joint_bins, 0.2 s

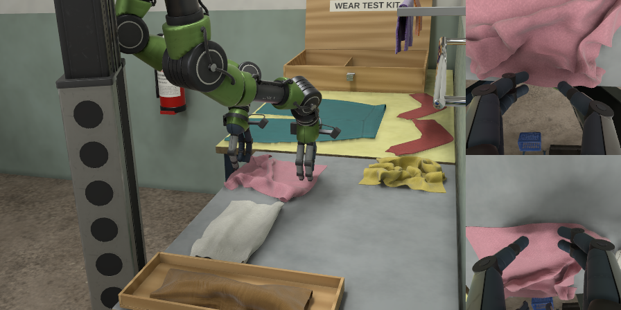R joints -38 1 73 28 -42 136, 396 72 841, 0 0 -100, -40 -92 0, 44, tips 0 -31 145, 12 30 146, -12 30 146. L joints 10 -27 98 32 -95 51, 221 186 842, 0 0 -100, -43 -90 0, 44, tips 0 31 145, 12 -30 147, -12 -30 147. Torso joints 824. Base. Camera 130 -1335 1405, 4 94 -34, 100 -6 -5

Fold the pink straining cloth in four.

126 128 122 127 136 130 89 128 128 128 128 128 128 128 128 128 128 131 120 127 131 124 90 128 128 128 128 128 128 128 128 128 128 128 128 128
